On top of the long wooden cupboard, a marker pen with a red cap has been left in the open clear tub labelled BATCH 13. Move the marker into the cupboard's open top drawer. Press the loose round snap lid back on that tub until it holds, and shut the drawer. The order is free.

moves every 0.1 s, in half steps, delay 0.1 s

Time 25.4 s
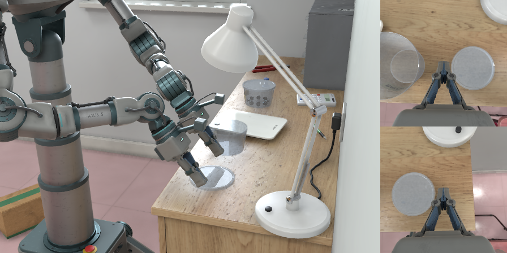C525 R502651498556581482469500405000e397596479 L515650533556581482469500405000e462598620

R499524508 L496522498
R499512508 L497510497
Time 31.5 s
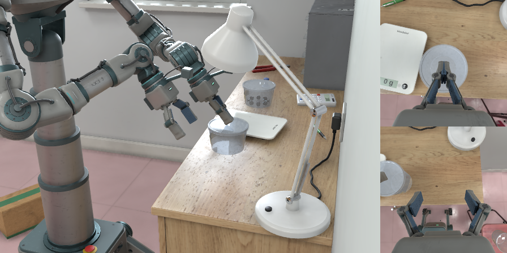C525 R494624520556581482470500405096e401597482 L524634559557580482469500405000e468596645

R490492488 L497534503
R499498496 L497544503
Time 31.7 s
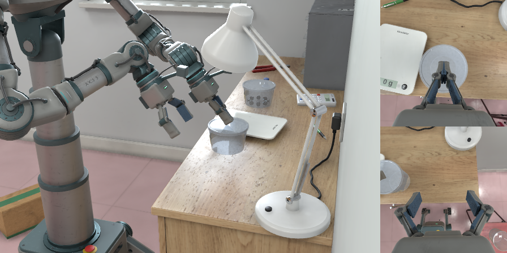C525 R492622518556581482470500405096e399596481 L524635559558579481469500405000e468596645

hold
hold
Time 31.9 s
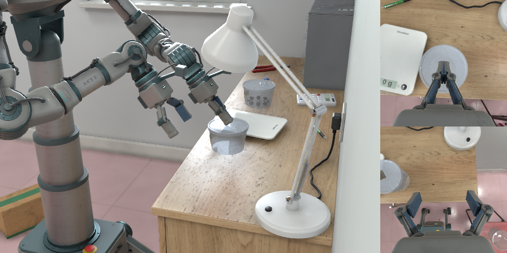C525 R491623518556581482470500405096e399596481 L524635559559579481469500405000e467596645

hold
hold
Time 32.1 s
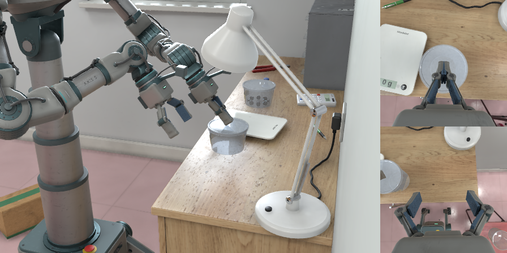C525 R492623518556581482470500405096e400596481 L524635559559579481469500405000e467596645

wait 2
R506500498
R507502496
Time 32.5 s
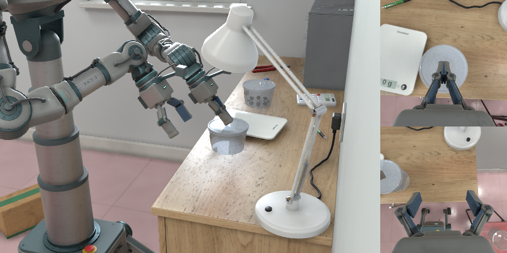C525 R492623518556581482470500405096e400596481 L524635559559579481469500405000e467596645

R507502496
hold
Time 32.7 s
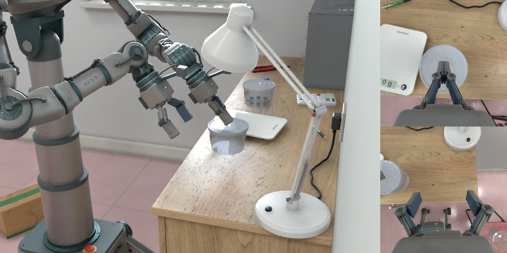C525 R492623518556581482470500405096e400596481 L524635559559579481469500405000e467596645

R503500497
hold
L498540504504500507510
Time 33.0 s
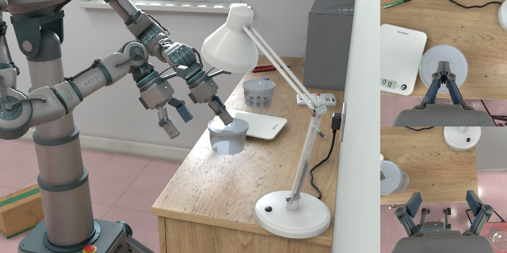C525 R492623518556581482470500405096e400596481 L524635559559579481469500405000e467596645

L500520503504500507505
L498496504502500506522
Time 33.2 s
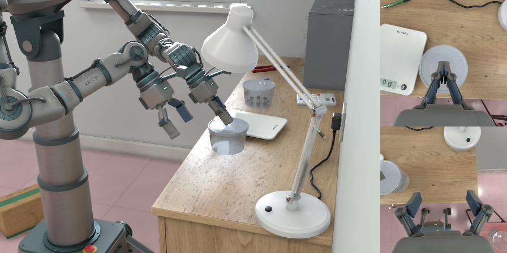C525 R492623518556581482470500405096e400596481 L524635558557580481469500405009e468596644

L494468508e511490509
L486444517501500502540e514486517
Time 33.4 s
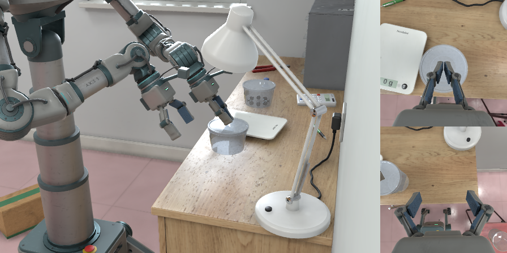C525 R493624517556581482470500405096e400596481 L524633559556581482469500405027e469595645

L467436533500500500533e506490535
L452444551500500500540
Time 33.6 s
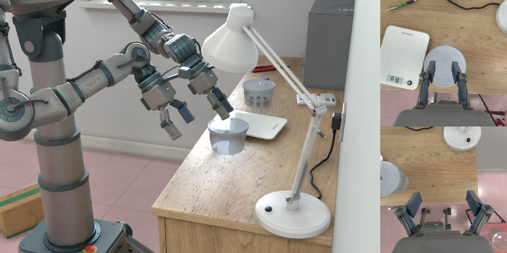C525 R493623517556581482470500405096e400596481 L521626562556581482469500405055e469594649

L451454554500500500532
L457462549500500500522
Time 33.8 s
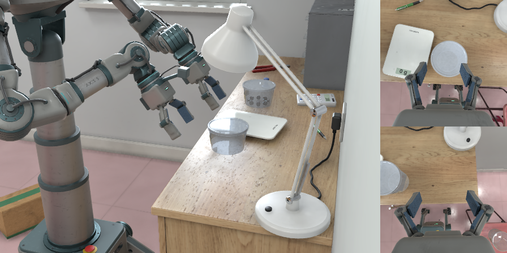C525 R493623518556581482470500405096e400596481 L516621568556581482469500405087e468594655

L468470537
L478480524
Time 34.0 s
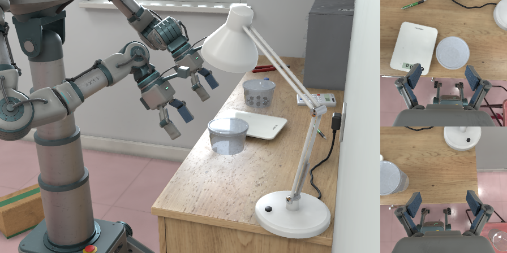C525 R493623518556581482470500405096e399596481 L512618572556580481469500405096e467594659

L489488512
hold
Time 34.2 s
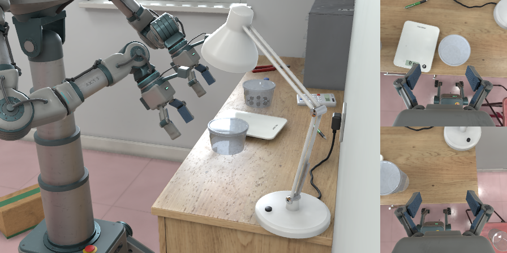C525 R493623518556581482470500405096e400596481 L511616574556581481469500405096e467594660

L498498501
hold
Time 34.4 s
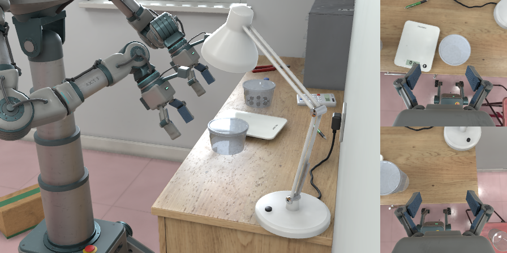C525 R493623518556581482470500405096e400596481 L511616574556581482469500405096e467594660

hold
hold
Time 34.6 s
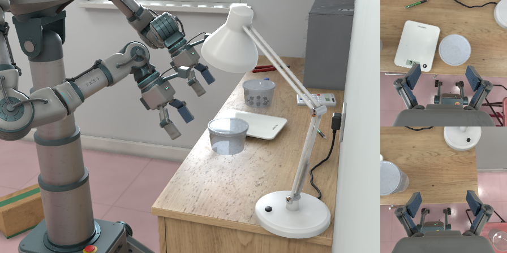C525 R493623518556581482470500405096e400596481 L511616574556581482469500405096e467594660

L497498500
hold
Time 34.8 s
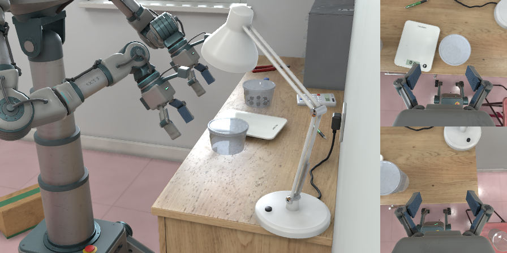C525 R493623518556581482470500405096e400596481 L511616574556581482469500405096e467594660

L497498500
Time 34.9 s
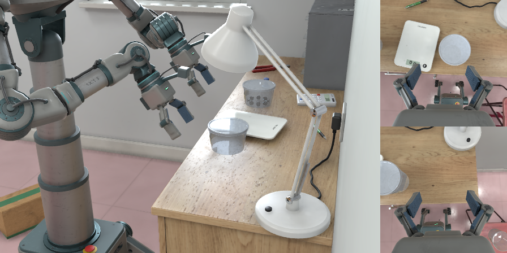C525 R493623518556581482470500405096e400596481 L511616574556581482469500405096e467594660

hold
hold
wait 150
done
